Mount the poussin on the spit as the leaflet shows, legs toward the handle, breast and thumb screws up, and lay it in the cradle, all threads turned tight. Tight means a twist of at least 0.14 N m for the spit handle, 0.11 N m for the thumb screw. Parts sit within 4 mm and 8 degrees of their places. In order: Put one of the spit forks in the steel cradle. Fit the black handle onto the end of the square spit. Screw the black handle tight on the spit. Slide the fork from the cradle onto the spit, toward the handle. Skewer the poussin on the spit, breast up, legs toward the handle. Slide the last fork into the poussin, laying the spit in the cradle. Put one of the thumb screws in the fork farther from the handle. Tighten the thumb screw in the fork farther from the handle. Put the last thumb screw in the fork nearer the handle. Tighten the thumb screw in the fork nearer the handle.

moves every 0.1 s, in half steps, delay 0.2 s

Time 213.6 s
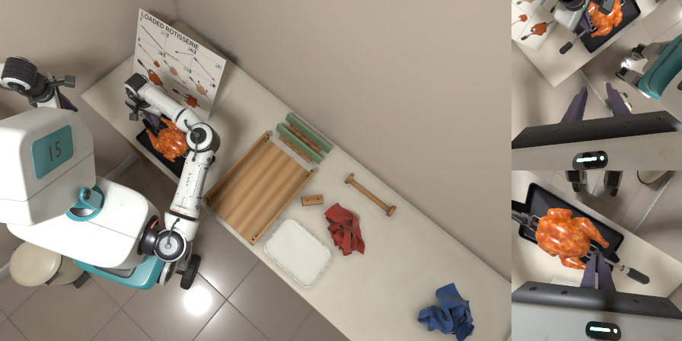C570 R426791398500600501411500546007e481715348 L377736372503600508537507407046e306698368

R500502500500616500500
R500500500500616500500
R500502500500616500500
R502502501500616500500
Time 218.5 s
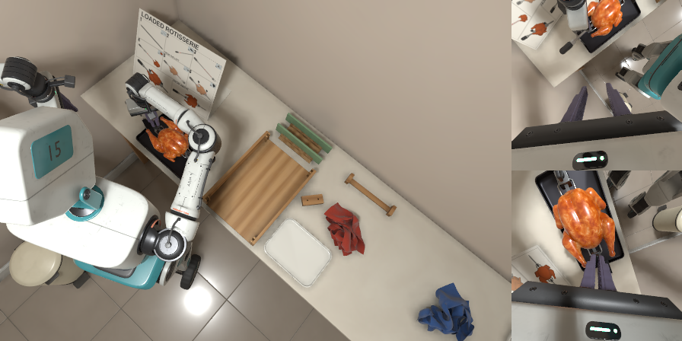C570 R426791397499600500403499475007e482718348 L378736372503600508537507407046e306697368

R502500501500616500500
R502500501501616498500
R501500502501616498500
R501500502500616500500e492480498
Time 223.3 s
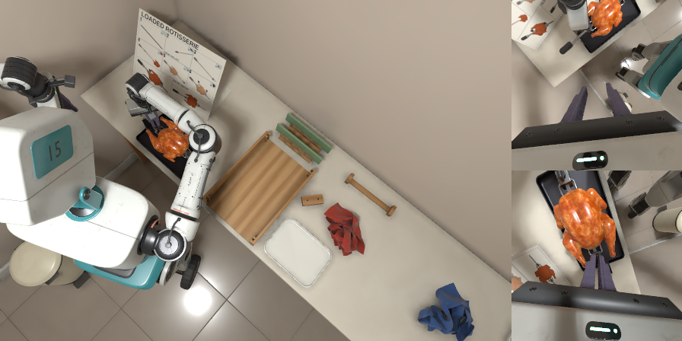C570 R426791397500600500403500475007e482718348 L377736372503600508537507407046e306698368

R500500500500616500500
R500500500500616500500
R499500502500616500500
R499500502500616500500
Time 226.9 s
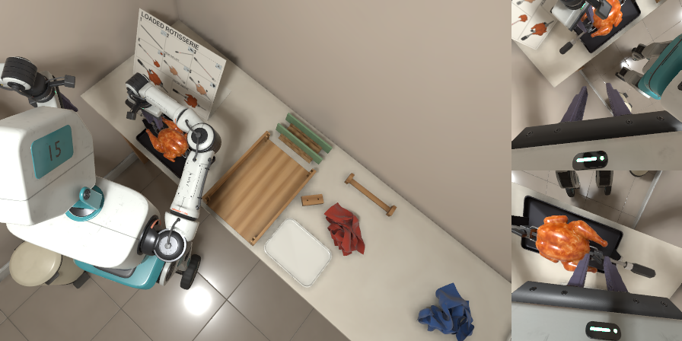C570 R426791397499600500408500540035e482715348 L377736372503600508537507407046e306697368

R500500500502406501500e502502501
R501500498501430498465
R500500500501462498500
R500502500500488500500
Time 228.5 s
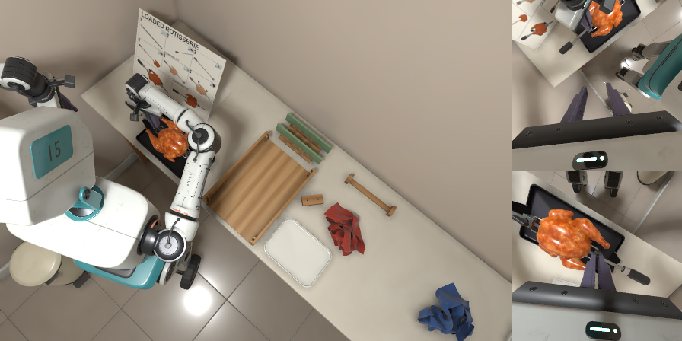C570 R426791397500600500411500546007e482716348 L377736372503600508537507407046e306697368

R501500502500616500500e497484497
R501500502500616500500
R502500501500616500500
R502500501501616498500
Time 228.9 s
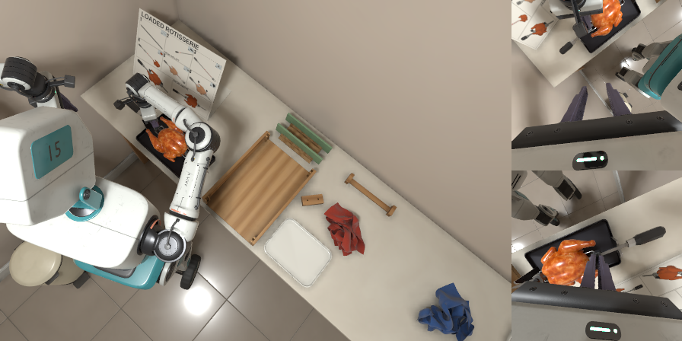C570 R426791397499600500479500598007e481713347 L377736372503600508537507407046e306697368

R502500501501616498500e491476495
R501500502500614500500
R501500502500594500500
R502500501501570498500
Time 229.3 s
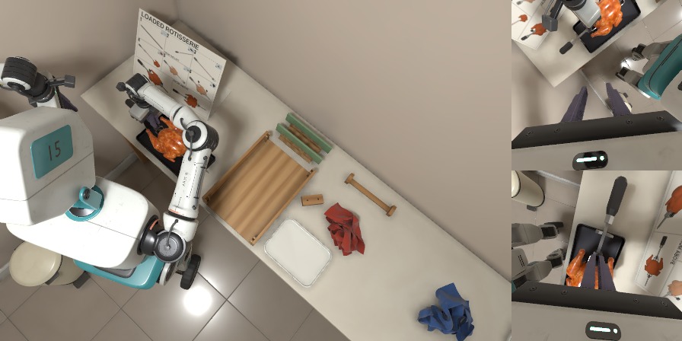C570 R426792397499600500562500578007e480709347 L377736372503600508537507407046e306697368

R502500501501538498500
hold
R502500501500502500500
hold
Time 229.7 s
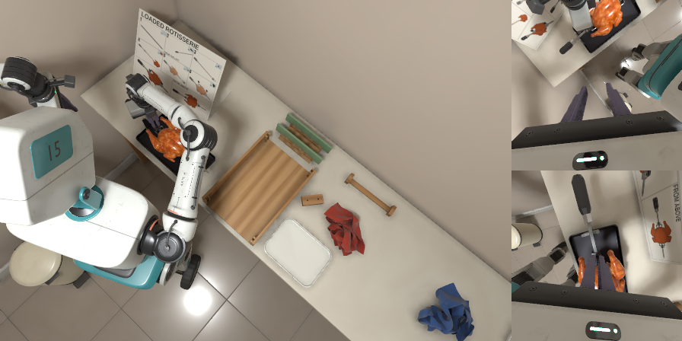C570 R426792397499600500589501545007e479707346 L377736372503600508537507407046e306697368

R501500502502500499528
hold
hold
R500500500500500500500
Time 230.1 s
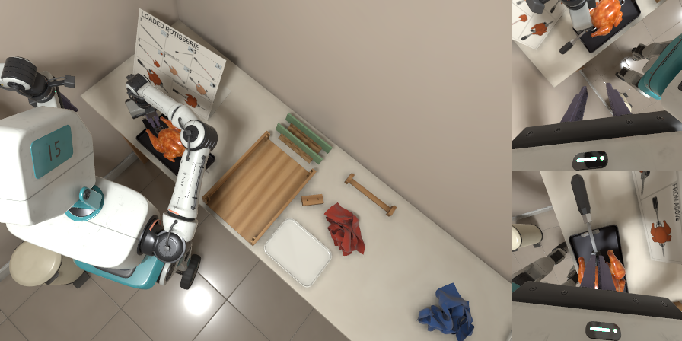C570 R426792397499600500589500545007e479707346 L377736372503600508537507407046e306697368

hold
hold
R500500500500496500500
R500500500500472500500
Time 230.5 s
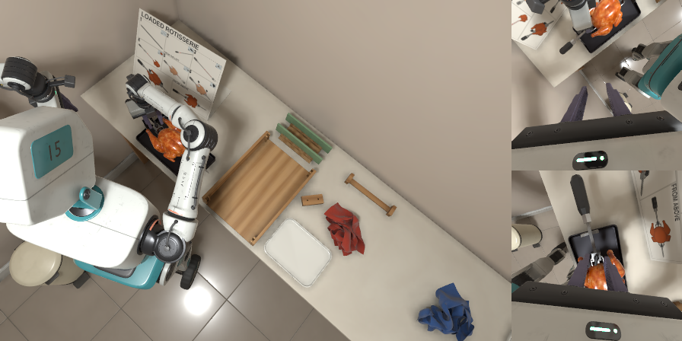C570 R426792397499600501589500545035e479707346 L377736372503600508537507407046e306697368

R500500500500444500500
R500500500500416500500
R500500500500396500500
R500500500500388500500e504510501
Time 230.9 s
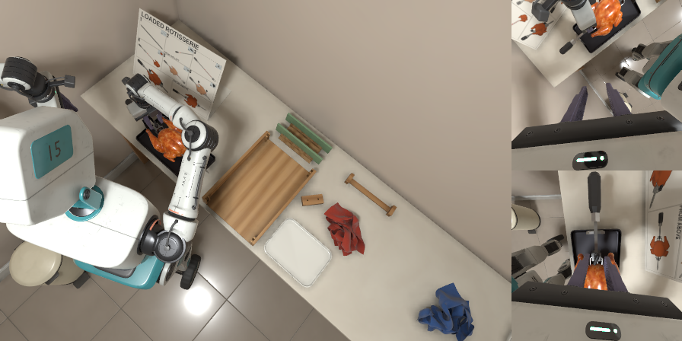C570 R426791397499600500572500569035e479708346 L377736372503600508537507407046e306697368

R500500500501384498500
R500500500502384499500
R500500500500384500500
R502500501500384500500
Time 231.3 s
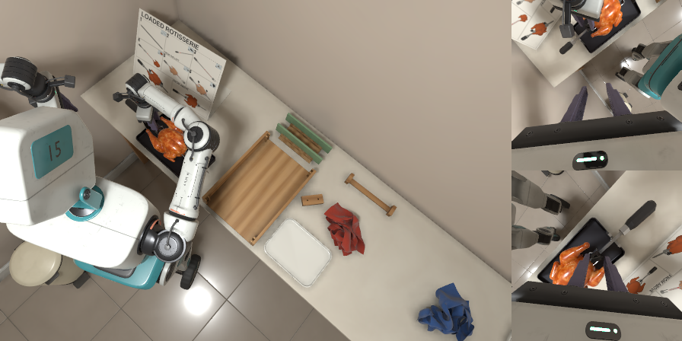C570 R426791397500600500494500600035e480711347 L377736372503600508537507407046e306698368

R500500500500384500500
R500500500500384500500
R498500499500384500500
R500500500501384498500e498504501
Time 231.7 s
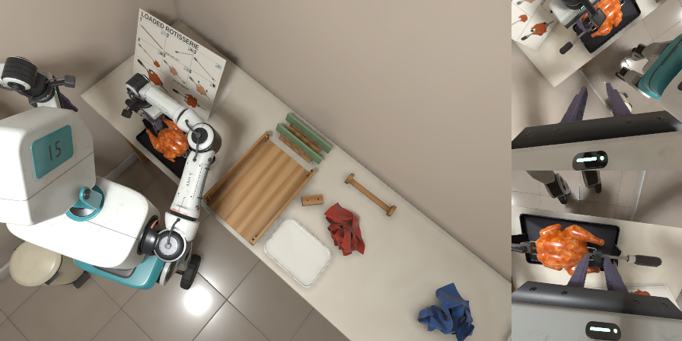C570 R426791397500600500419500559035e482715347 L378736372503600508537507407046e306697368

R500500500501388498500
R500500500500406500500
R500502500500430500465
R500500500500462500500
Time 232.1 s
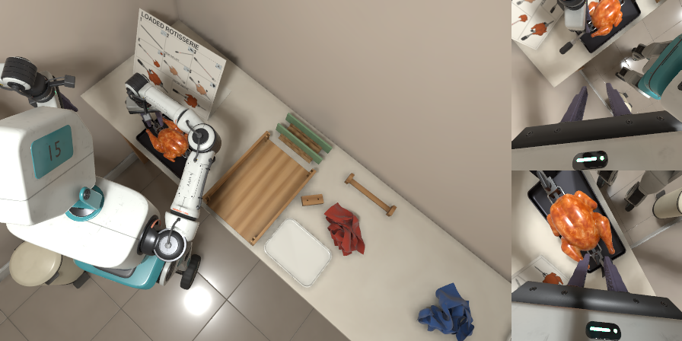C570 R426791397500600500402500478035e482717348 L377736372503600508537507407046e306697368

hold
hold
hold
hold
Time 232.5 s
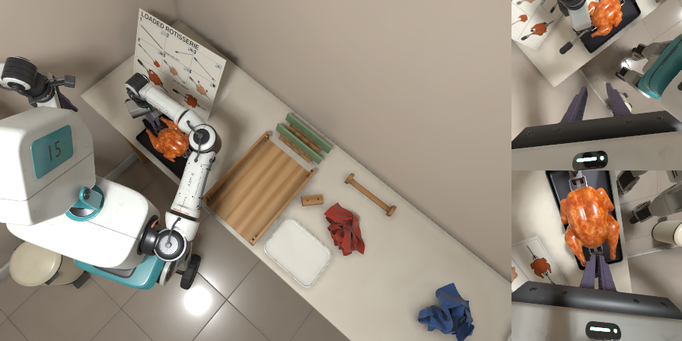C570 R426791397500600500411500455007e482718348 L377736372503600508537507407046e306697368

R500500500500504500500
R500500500500526500500
R500500500500554500500
R500500500500584500500
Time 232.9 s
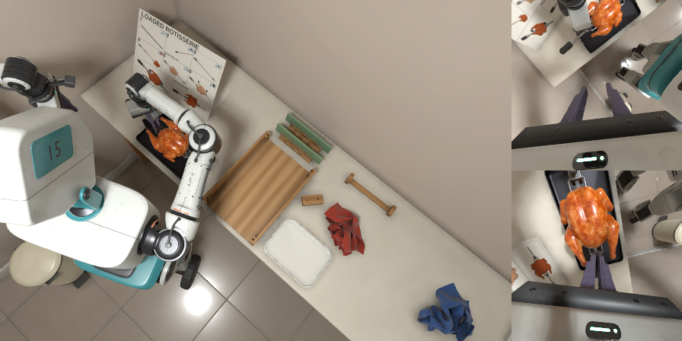C570 R426791397500600500409500459007e482718348 L377736372503600508537507407046e306697368

R500500500500606500500
R500500500500614500500e499482496
R500500500499616502500
R498500499499616502500
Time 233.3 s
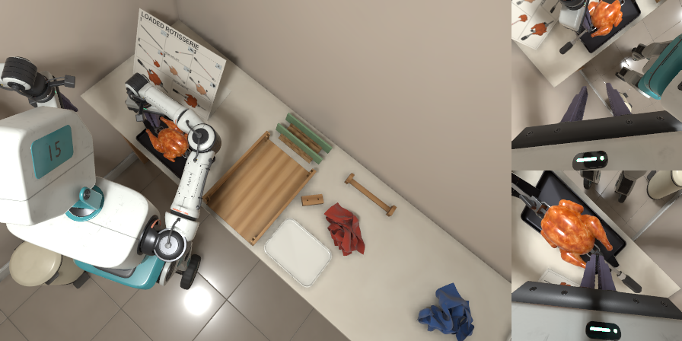C570 R426791397500600500403500525007e482717348 L377736372503600508537507407046e306697368

R498502501500616500500
R498502501500616500500
R499500502500616500500
R500500500500616500500
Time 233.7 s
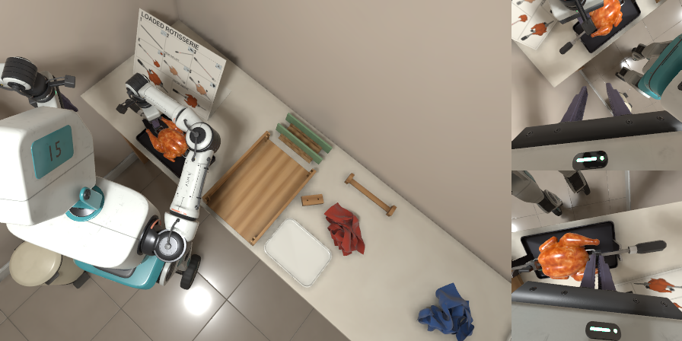C570 R426791397500600500458500591007e481713347 L378736372503600508537507407046e306697368

R502500501500616500500e495478494
R502502501502616501500
R501502502500612500500
R501502502500594500500
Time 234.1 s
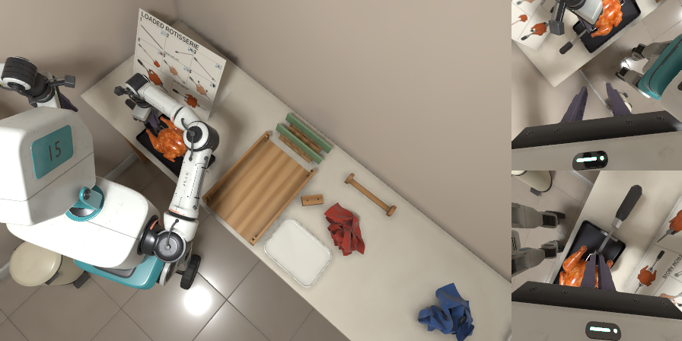C570 R426791397499600500544500590007e480710347 L377736372503600508537507407046e306697368

R501502502501570498500
R502502501501538498500
R502502501501514498500
hold
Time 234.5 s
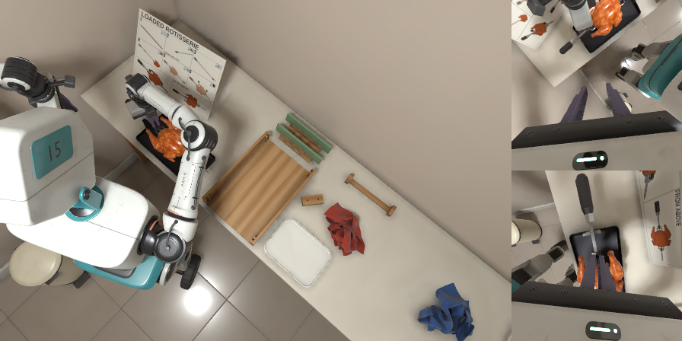C570 R426791397499600500588501547007e479707346 L377736372503600508537507407046e306697368

hold
R502502501500498500528
hold
hold
hold
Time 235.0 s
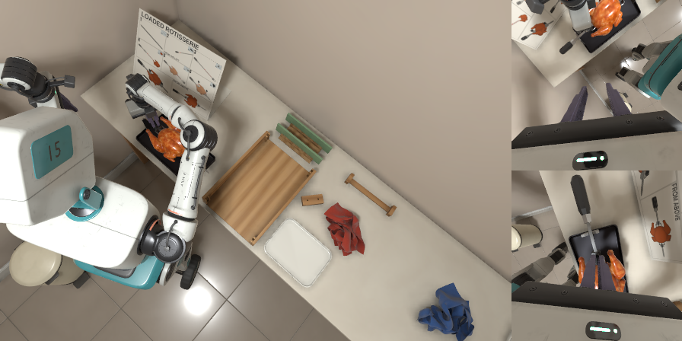C570 R426791397499600500590501544007e479707346 L377736372503600508537507407046e306697368

hold
hold
R498498499500496500500
R499498502500474500500
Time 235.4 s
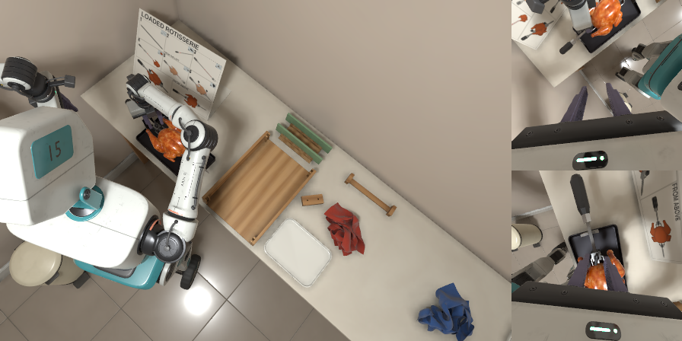C570 R426792397499600500589500545035e479707346 L378736372503600508537507407046e306698368

R499500502500444500500
R500500500500416500500
R501500498502396501500e505510504
R501500498502386501500
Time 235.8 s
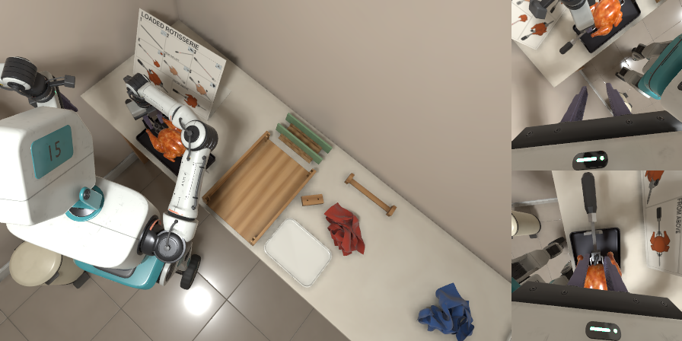C570 R426792398500600500578500563035e479708346 L377736372503600508537507407046e306697368

R500500500500384500500
R500500500501384498500
R499500502502384501500
R500500500500384500500
